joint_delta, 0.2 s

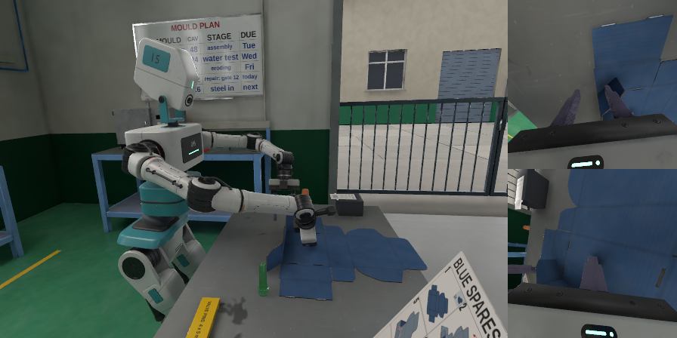R joints 75 28 -90 55 -60 56 -171, 619 -92 17, 12 61 -78, 11 -79 -60, 0. L joints 83 32 -93 88 -84 67 -35, 501 60 45, 0 -35 -94, 100 2 -1, 59. Torso joints 316. Base. Camera 610 -1092 544, -19 95 -23, 98 19 -4

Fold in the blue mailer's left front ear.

R492492493485492497496501 L499438506423504506487501 T499 B500500500
